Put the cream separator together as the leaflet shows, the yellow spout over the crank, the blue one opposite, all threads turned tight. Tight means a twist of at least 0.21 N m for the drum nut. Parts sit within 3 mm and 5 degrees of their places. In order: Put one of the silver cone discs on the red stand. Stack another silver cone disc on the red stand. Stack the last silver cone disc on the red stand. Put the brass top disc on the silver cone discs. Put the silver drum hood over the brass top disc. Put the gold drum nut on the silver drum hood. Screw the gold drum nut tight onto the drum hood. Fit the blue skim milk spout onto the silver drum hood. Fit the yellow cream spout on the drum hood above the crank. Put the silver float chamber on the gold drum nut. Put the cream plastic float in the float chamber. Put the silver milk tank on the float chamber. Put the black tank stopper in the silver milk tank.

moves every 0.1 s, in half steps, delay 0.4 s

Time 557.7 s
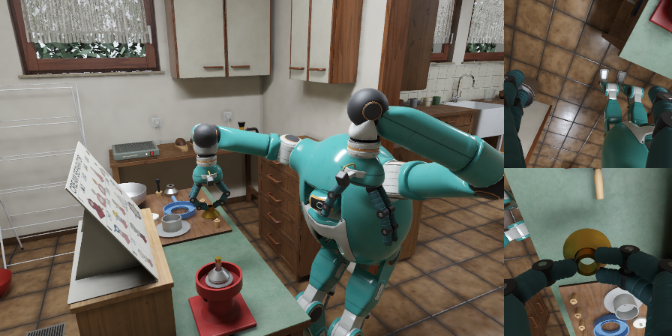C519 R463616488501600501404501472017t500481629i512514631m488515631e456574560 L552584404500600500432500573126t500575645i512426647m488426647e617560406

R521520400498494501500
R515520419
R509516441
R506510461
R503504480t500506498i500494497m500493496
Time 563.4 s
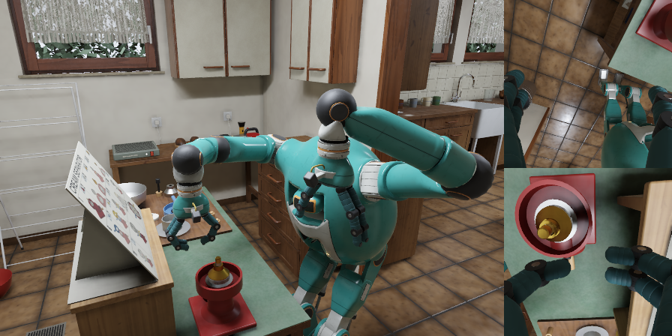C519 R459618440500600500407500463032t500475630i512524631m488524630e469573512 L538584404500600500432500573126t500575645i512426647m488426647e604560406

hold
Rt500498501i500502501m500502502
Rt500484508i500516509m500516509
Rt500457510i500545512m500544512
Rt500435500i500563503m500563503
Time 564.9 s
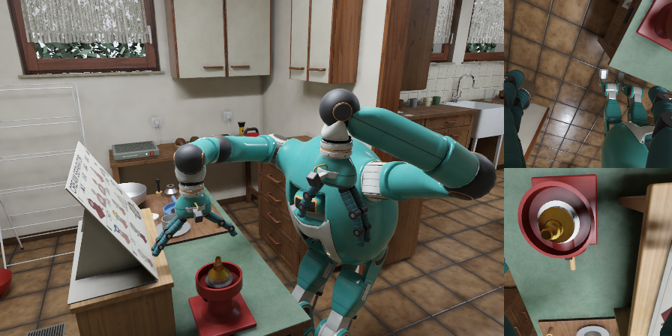C519 R460618440500600500407500463126t500398626i512602629m488602629e469573512 L539584404500600500432500573126t500575645i512426647m488426647e604560406

R465502610500490500500t500511508i500487509m500488508e427504610
R462508620500488497500t500512507i500487508m500488507e436504619
R461510623502488499500t500511505i500486505m500488504
R461506623500488500500t500511502i500485502m500488502
R463512622502486499500t500507501i500488501m500489501
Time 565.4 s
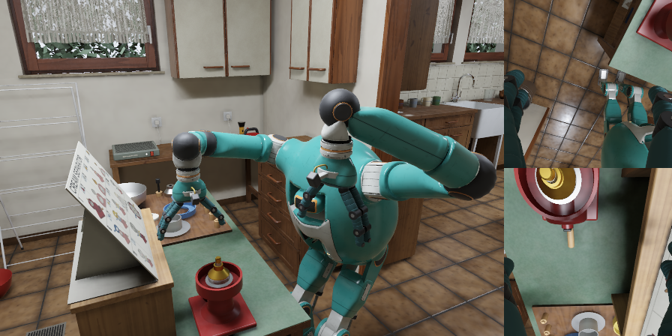C519 R453615459499600500409499458126t500415640i512585640m488583641e456572528 L539584404500600501432500573126t500575645i512426647m488426647e604560406

R460508621502486499500i500488500m500488500
R460508621502486499500t500502500i500488500m500489500e494500621
R460510621502486499500t500508500i500489500m500489500e506496622
R460510621502484499500t500510500i500489500m500489500
R460512621500484500500t500510500i500488500m500489500
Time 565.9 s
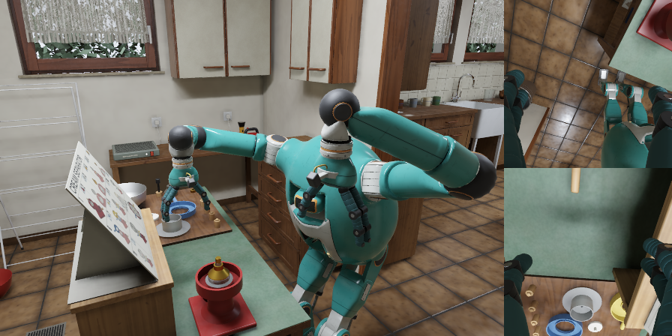C519 R443617492500600499415499447117t500431646i512564647m488565647e442575561 L539584404500600501432500573126t500575645i512426647m488426647e604559406

R462514620500484500500t500509500i500488500m500489500
R461516623500484500500t500509500i500488500m500489500
R460516621500484500500t500509500i500488500m500488500
R460518621503484500500t500509500i500489500m500488500
R459520620503484500500t500510500i500495500m500495500
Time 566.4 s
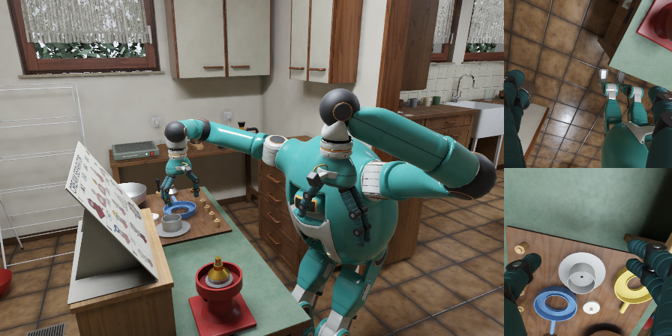C519 R433620525500600499423499436089t500441646i512547647m488548647e445575594 L539584404500600501432500573126t500575645i512426647m488426647e604559406

R459522620500484500500t500510500i500496500m500495500
R460522621500484500500t500510500
R462524620501486502500t500511500
R460526618501486502500t500502499i500496499m500496499e546486536
R460528618501484502500t500503500i500499500m500499500e539492529
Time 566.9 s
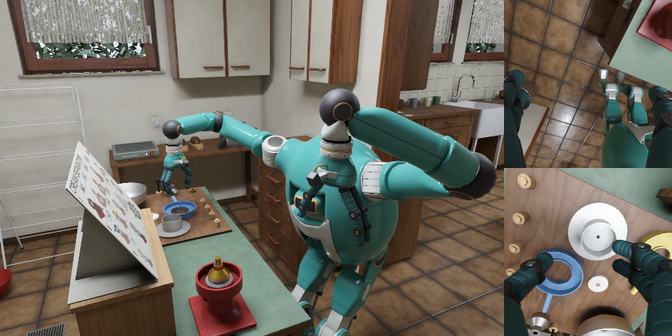C519 R422625558500600500434500425062t500455646i512533647m488534647e459571620 L539584404500600501432500573126t500575645i512426647m488426647e604559406

R460530618500484500500t500503499i500498499m500498499
R460532618500486500500t500509498i500496499m500495499
R460532618501486502500t500501500i500501500m500499500
R460532618501488502500t500500501m500502501
R462532620501488502500t500498501
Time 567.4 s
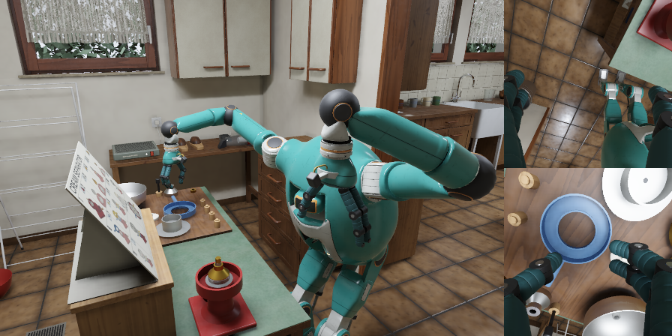C519 R412632591500600500445500417050t500464646i512530646m488531647e473566632 L539584404500600501432500573126t500575645i512426647m488426647e604560406

R462532614501488502500
R465530610501490502500m500501500
R470526594501492502500
R474520576501494502500
R481516556
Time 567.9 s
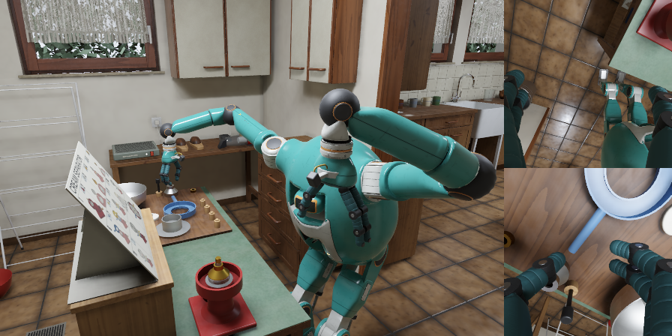C519 R402640624500600499455500411047t500467646i512531646m488531647e474566633 L539584404500600500432500573126t500575645i512426647m488426647e604560406

R488512538
R493504520503500500500
hold
hold
hold
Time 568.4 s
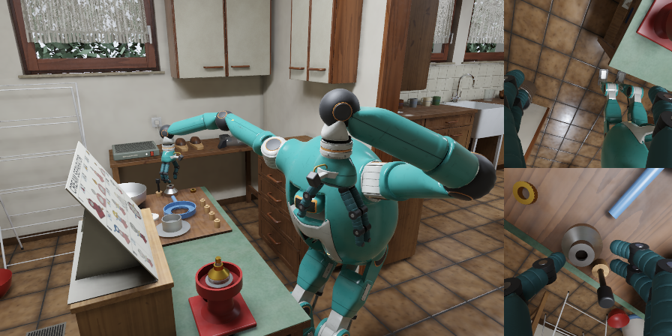C519 R395646645500600499460499408047t500467646i512531646m488531647e467572629 L539584404500600500432500573126t500575645i512426647m488426647e604560406

R497512502
R493524508
R493536508
R495542504
R497538502
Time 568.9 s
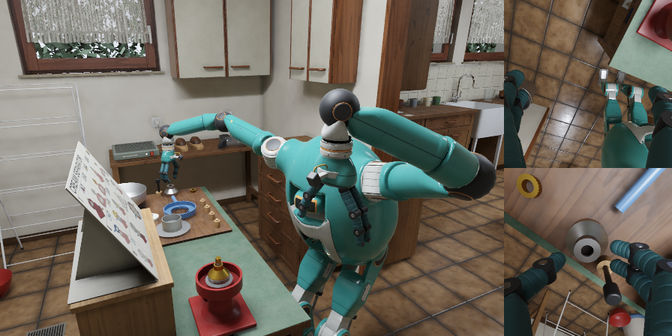C519 R395646646500600500460500408047t500467646i512531646m488531647e466573628 L539584404500600500432500573126t500575645i512426647m488426647e604560406

R498528501
R501514502
hold
hold
hold
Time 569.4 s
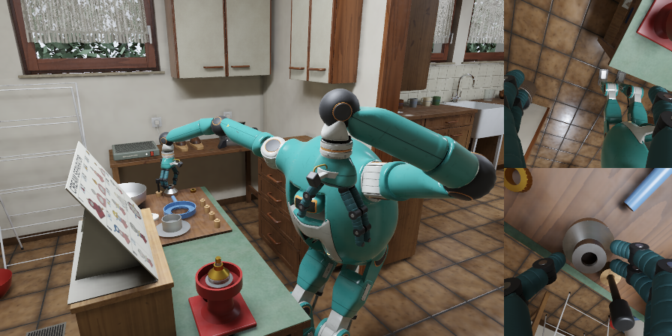C519 R393656648500600500460500408047t500467646i512531646m488531647e462577626 L539584404500600500432500573126t500575645i512426647m488426647e604560406

R499500498t500504500i500496500m500495500
R498498497t500512500i500488500m500488500
Rt500512500m500488500
Rt500502499i500499500m500498499
Rt500506498i500497499m500495498
Rt500512496i500493498m500491497
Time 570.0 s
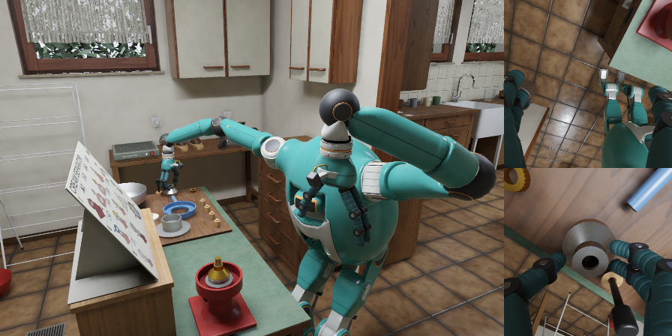C519 R393657648500600500460500408044t500469646i512530646m488530647e462578626 L539584404500600500432500573126t500575645i512426647m488426647e604560406

R500498500t500511497i500492498m500492498
R500484497t500507498i500495499m500494499
R505466489498502501500t500508497i500494498m500493498
R511452472498504501500t500509497m500492498
R520446453500506500500t500511497i500492498m500490498
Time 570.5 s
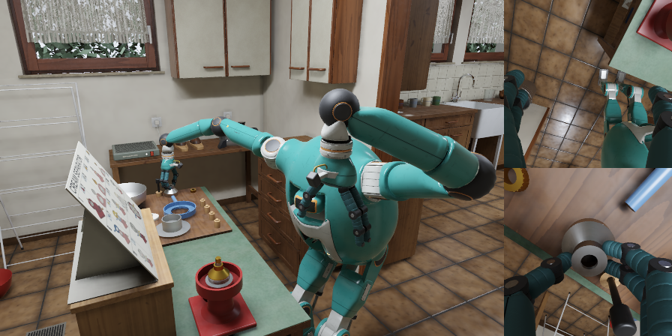C519 R393657647500600500460500408029t500477645i512522646m488523646e462578626 L539584404500600500432500573126t500575645i512426647m488426647e604560406

R532448425500508500500t500512496i500491497m500489497
R539452402499508498500t500514496i500489497m500488497e545468527
R544458391499510498500t500514495m500488496e539478523
R545464385499512498500
R546468384499512498500
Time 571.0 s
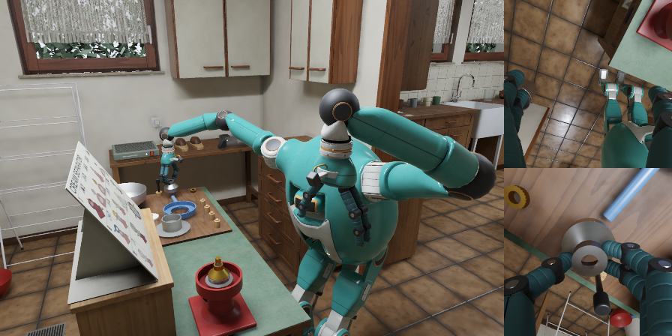C519 R396646639500600500457500410029t500477645i512522646m488523647e467572629 L539584404500600500432500573126t500575645i512426647m488426647e604560406

R548468383499512498500
R548468383499512498500
R546468384499514498500
R546468384499514498500
R546468384499514498500
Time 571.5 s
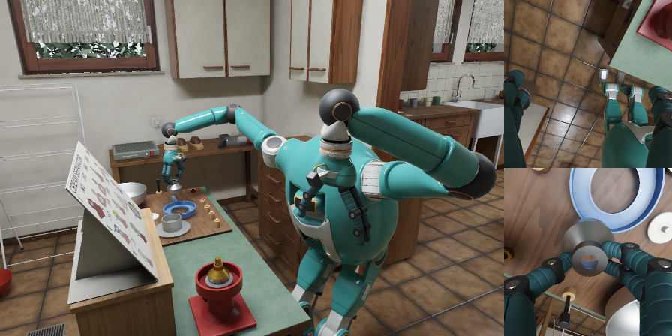C519 R408636609499600500448500415028t500477645i512522646m488522646e477565635 L539584404500600500432500573126t500575645i512426647m488426647e604559406

R546466384499514498500
R546466384499516498500
R548468386499516498500
R548468386499516498500
R546468384499514498500
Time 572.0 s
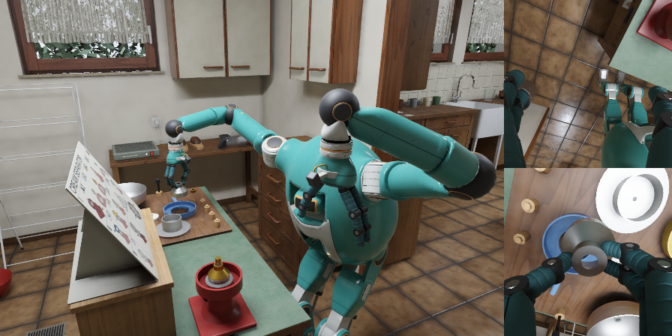C519 R420628578499600501438500422028t500477645i512522646m488522646e473565632 L539584404500600500432500573126t500575645i512426647m488426647e604559406

R545468385499514498500e438514419
R545468385499516498500
R546466384500516500500
R548470386500516500500
R546470384499514498500
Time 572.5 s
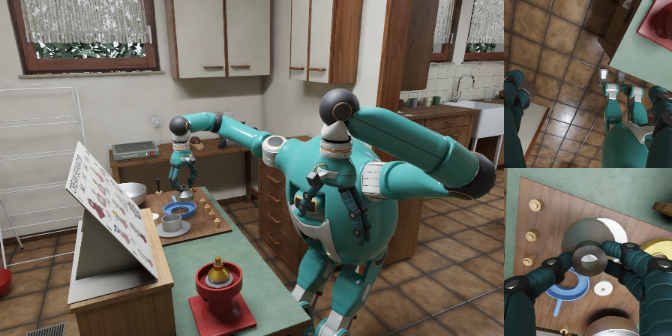C519 R433619546500600500428500431028t500477645i512522646m488522646e457572618 L539584404500600500432500573126t500575645i512426647m488426647e604559406

R546474384499514498500e478490382
R548478383500514500500
R548482383500514500500
R548486383498512501500e512472385 Le500500500
R547492381498512501500e524468388
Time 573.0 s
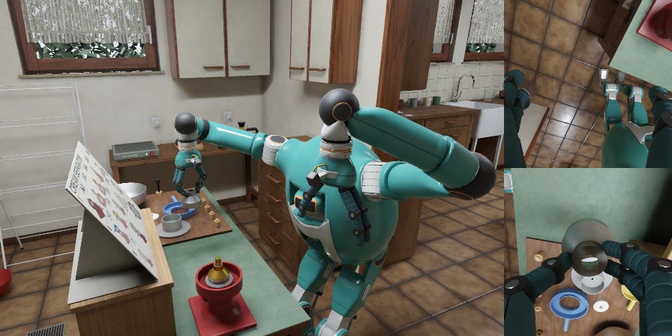C519 R445611515500600500419500442028t500477645i512522646m488522646e444573589 L539584404500600500432500573126t500575645i512426647m488426647e604560406

R547494381498512501500e532478385
R547502381499512498500e539492384
R548506383497510500500
R546510387498510501500
R544510391498508501500
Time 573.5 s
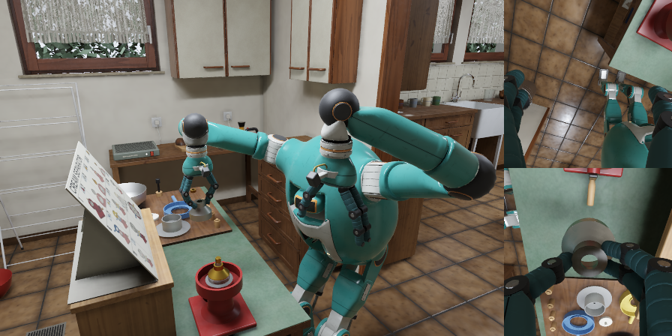C519 R457607482500600501412500452028t500477645i512522646m488522646e445567556 L539584404500600500432500573126t500575645i512426647m488426647e604560406

R537514408498506501500
R530514426498504501500
R520510446
R513508463
R506504481
